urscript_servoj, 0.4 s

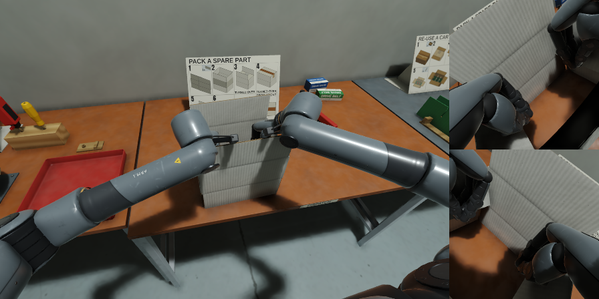R joints 24 72 -33 121 57 -60 41, 556 -243 961, -9 11 -99, 98 20 -7, 0, tips 15 45 121, 24 50 124, 6 50 124, -13 50 120. L joints 54 25 -61 103 34 -79 68, 548 -98 962, -11 -12 -99, -97 25 8, 0, tips 15 -45 122, 24 -50 124, 6 -50 124, -13 -50 120. Torso joints 686. Base. Head -14 46. Camera 128 -20 1443, 68 -17 -72, -25 -97 0
servoj([0.4205, 1.2524, -0.5732, 2.1032, 0.9992, -1.0451, 0.7128]) # right
rq_move(255) # right
set_thumb([0.015, 0.045, 0.121]) # right
set_index([0.024, 0.050, 0.124]) # right
set_middle([0.006, 0.050, 0.124]) # right
set_ring([-0.013, 0.050, 0.120]) # right
servoj([0.9500, 0.4392, -1.0726, 1.8011, 0.5933, -1.3790, 1.1945]) # left
rq_move(255) # left
set_thumb([0.015, -0.045, 0.122]) # left
set_index([0.024, -0.050, 0.124]) # left
set_middle([0.006, -0.050, 0.124]) # left
set_ring([-0.013, -0.050, 0.120]) # left
set_torso([0.686])
set_base([0.000, 0.000, 0.0000])
set_head([-0.2479, 0.7975])

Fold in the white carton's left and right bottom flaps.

servoj([0.4101, 1.2611, -0.5777, 2.0943, 0.9886, -1.0385, 0.6968]) # right
set_thumb([0.023, 0.077, 0.102]) # right
set_index([0.022, 0.028, 0.112]) # right
set_middle([0.006, 0.040, 0.117]) # right
set_ring([-0.013, 0.052, 0.121]) # right
servoj([0.9382, 0.4550, -1.0774, 1.8073, 0.5849, -1.3831, 1.1913]) # left
set_thumb([0.023, -0.077, 0.102]) # left
set_index([0.022, -0.029, 0.112]) # left
set_middle([0.006, -0.039, 0.119]) # left
set_ring([-0.013, -0.052, 0.121]) # left
set_base([0.000, 0.000, -0.0002])
